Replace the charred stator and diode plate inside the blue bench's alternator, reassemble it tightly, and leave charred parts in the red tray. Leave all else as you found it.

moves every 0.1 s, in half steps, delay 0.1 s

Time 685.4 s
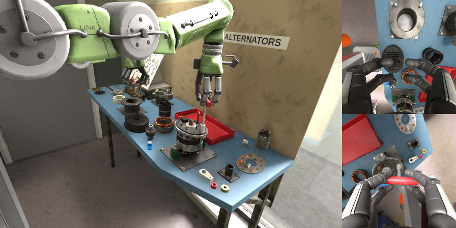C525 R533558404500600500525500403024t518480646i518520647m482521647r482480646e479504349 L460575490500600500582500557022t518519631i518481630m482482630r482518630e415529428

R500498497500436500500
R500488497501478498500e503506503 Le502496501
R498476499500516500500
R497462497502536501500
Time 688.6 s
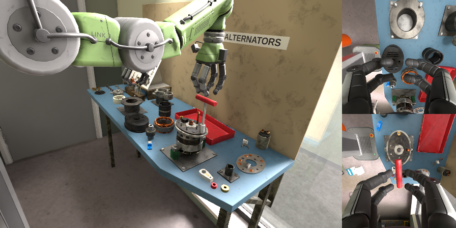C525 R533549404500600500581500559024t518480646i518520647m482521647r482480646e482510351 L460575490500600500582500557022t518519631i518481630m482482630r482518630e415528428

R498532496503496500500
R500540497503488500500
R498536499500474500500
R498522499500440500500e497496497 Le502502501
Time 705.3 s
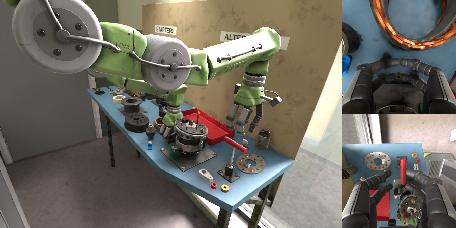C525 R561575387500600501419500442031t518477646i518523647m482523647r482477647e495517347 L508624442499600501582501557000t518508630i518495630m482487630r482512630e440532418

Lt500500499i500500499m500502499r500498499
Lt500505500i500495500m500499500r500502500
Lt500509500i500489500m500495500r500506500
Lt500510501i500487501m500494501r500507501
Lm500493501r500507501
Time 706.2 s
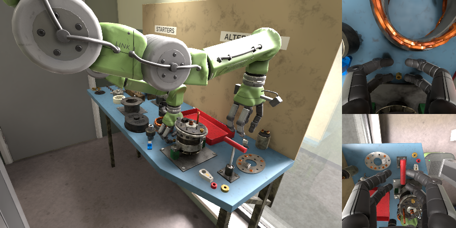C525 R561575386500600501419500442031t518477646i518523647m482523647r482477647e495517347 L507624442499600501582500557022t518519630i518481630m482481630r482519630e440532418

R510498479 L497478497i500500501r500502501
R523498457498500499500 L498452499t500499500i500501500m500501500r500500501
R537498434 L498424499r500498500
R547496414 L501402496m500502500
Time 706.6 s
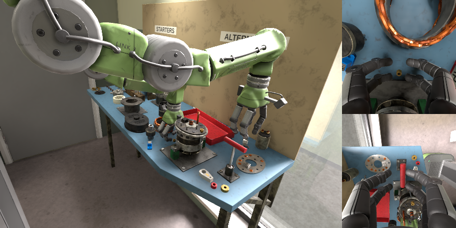C525 R564575382500600501419500442031t518477646i518523647m482523647r482477647e496517345 L507620442499600501582500557025t518521631i518480631m482479631r482521631e438533417

R553498403 L504388493i500501500
R556498403 L507382488
R553498409 L511384481
R543496424 L524394465
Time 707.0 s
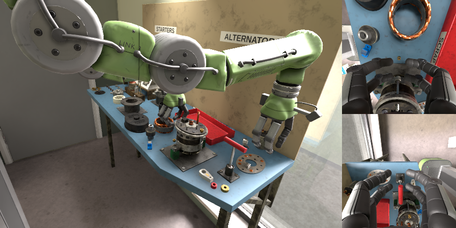C525 R575575364500600501419500442031t518477646i518523647m482523647r482477647e502515338 L508598440500600501582500557023t518519631i518481631m482481631r482519631e435532415

R529496446498500499500 L539412441
R516498469 L552430423499502502500
L556448411
L560468407
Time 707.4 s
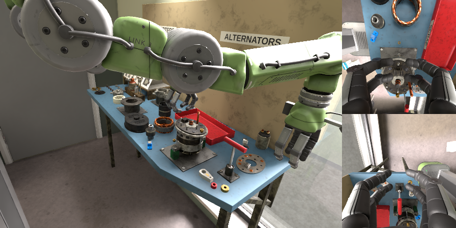C525 R582575351500600500419500442031t518477646i518523647m482523647r482477647e507513334 L516580429499600501582500557022t518519631i518481631m482481631r482519631e441527412

L563486404
L558512410498500499500
L550540422
L536554442
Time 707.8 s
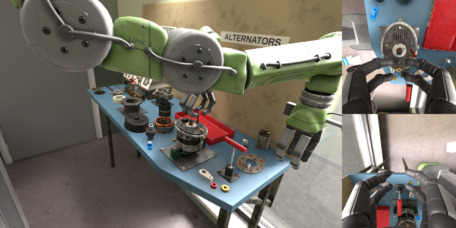C525 R583575351500600500419500442031t518477646i518523647m482523647r482477647e507513334 L529577410499600501582501557022t518519631i518481631m482481631r482519631e453520405

L521548463
L508530481
L501514493
hold
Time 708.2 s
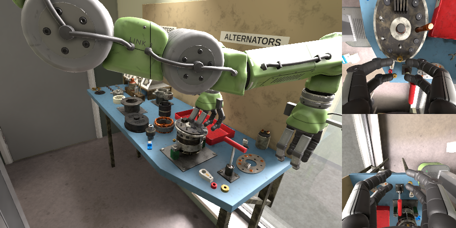C525 R583575351500600500419500442031t518477646i518523647m482523647r482477647e507513334 L535586400499600501582501557022t518519631i518481631m482481631r482519631e458518402

hold
hold
hold
L500504503500498497500
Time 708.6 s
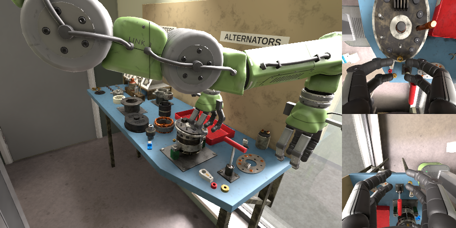C525 R583575351500600500419500442031t518477646i518523647m482523647r482477647e507513334 L535587400499600500582500557022t518519631i518481631m482481631r482519631e458518402

L502510504500494497500
L499514504
L496512502
L494508500
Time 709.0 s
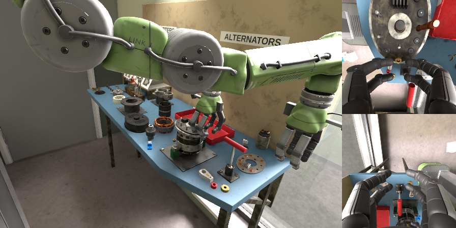C525 R583575351500600500419500442031t518477646i518523647m482523647r482477647e507513334 L536589401500600500581500559022t518519631i518481631m482481631r482519631e458518402

hold
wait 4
L494498500
hold
hold
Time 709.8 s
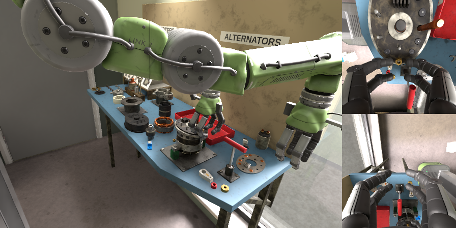C525 R583575351500600500419500442031t518477646i518523647m482523647r482477647e507513334 L536590401500600500581500559022t518519631i518481631m482481631r482519631e458518402

hold
Lt500495500i500505500m500505500r500495500
hold
Li500505500m500505500r500495500
Lt500497500i500505500m500505500r500495500
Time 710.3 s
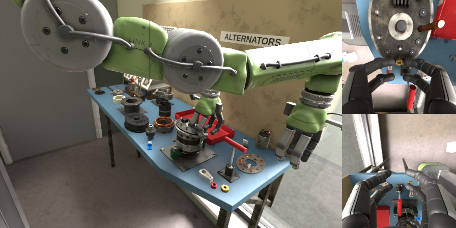C525 R583575351500600500419500442031t518477646i518523647m482523647r482477647e507513334 L536590401500600500581500559014t518515631i518485631m482484631r482515631e458518402

Lt500497500i500505500m500505500r500495500
Lt500497500i500505500m500505500r500495500
Lt500501500i500500499m500505500r500495500
Li500499499m500505500r500495500
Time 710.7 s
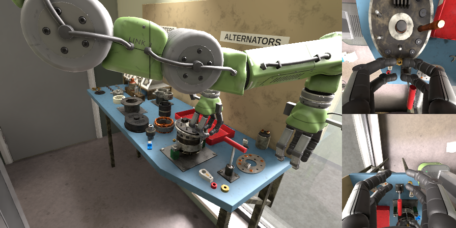C525 R583575351500600500419500442031t518477646i518523647m482523647r482477647e507513334 L536590401500600500581500559009t518513631i518488631m482490631r482510631e458518402

Lm500505500r500495500
Lt500497498i500504498m500502498r500498498
Lt500495497i500508497m500504496r500496496
Lt500493496i500511495m500507494r500493494
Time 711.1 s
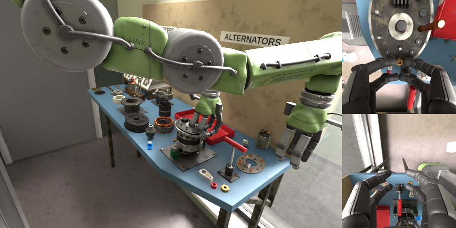C525 R583575351500600500419500442031t518477646i518523647m482523647r482477647e507513334 L536590401500600500581500559010t518513630i518488630m482493631r482507631e458518402

L497496500500496500500t500494498r500493496
L499490502500492500500i500509496r500494497
L499486502500488500500m500506497
L499486502500486500500
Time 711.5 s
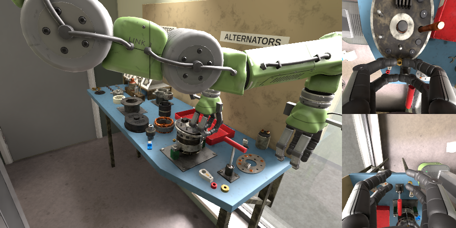C525 R583575351500600500419500442031t518477646i518523647m482523647r482477647e507513334 L536589401500600500579500562007t518512631i518489630m482494629r482506629e458518402

L497490503500488500500t500495497
hold
hold
L496498499
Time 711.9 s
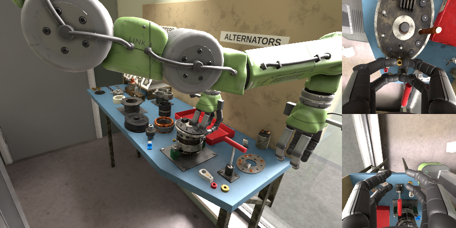C525 R583575351500600500419500442031t518477646i518523647m482523647r482477647e507513334 L536587401500600500574500567007t518512631i518489630m482494629r482506629e458518402

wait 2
L493482505500498500500
L490464512500494500500
L477444533500486500500
L464438556500476500500
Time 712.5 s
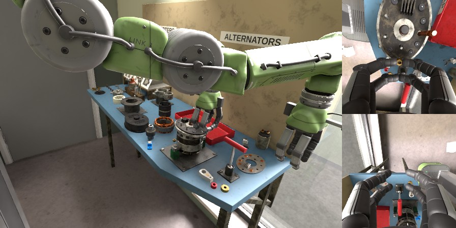C525 R583575351500600500419500442031t518477646i518523647m482523647r482477647e507513334 L536584402500600500573500568007t518512631i518489630m482494629r482506629e457518402

L450452578500466500500
L441476592499458502500
L438496599499454502500
L436506601502454501500
